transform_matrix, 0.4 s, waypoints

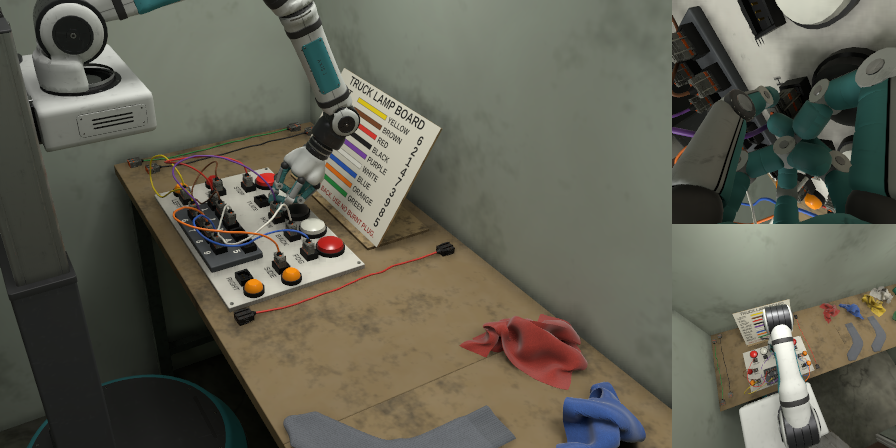R 445 -23 58, -57 16 -81, 7 -97 -23, 15, tips 0 -21 151, 25 -10 108, -4 -6 133, -6 17 144, 20 6 93. Base. Camera -132 -1307 894, 42 73 -54, 87 -49 1
matrix: 0.818 0.067 -0.571 0.445 0.189 -0.970 0.156 -0.023 -0.544 -0.235 -0.806 0.058; gripper: 0.015; thumb: 0.000 -0.021 0.151; index: 0.025 -0.010 0.108; middle: -0.004 -0.006 0.133; ring: -0.006 0.017 0.144; little: 0.020 0.006 0.093
base: 0.000 0.000 0.000

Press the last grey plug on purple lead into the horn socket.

matrix: 0.816 0.067 -0.574 0.444 0.170 -0.977 0.128 -0.021 -0.552 -0.202 -0.809 0.049; gripper: 0.000; thumb: 0.000 -0.001 0.142; ring: 0.000 -0.002 0.133; little: 0.019 0.007 0.094
